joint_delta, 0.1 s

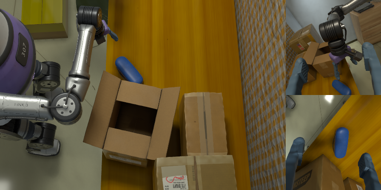R joints 83 6 -82 90 -102 94 -34, 457 45 974, 9 4 -100, 90 43 10, 100. L joints 44 39 -10 102 -57 85 -52, 451 189 1192, -7 -98 -19, -98 10 -16, 100. Torso joints 248. Camera 612 -622 2263, 0 33 -94, 100 0 1

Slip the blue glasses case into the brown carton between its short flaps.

R490435429412462509458500
